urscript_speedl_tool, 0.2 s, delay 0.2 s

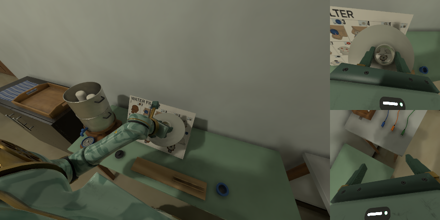R 588 482 -41, 57 80 19, 32 -1 -95, 110. L 0 455 348, 42 71 57, 81 0 -59, 55. Base. Head 26 45. Camera 730, 0 71 71, 100 0 0

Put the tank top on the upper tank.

speedl(in_tool([0.000, 0.000, 0.000, 0.00, 0.00, 0.00]), a=5) # right
rq_move(0) # right
speedl(in_tool([0.079, -0.273, -0.071, 0.28, -0.04, -0.27]), a=5) # left
rq_move(150) # left
set_base([0.000, 0.000, 0.00])
set_head([0.00, 0.00])
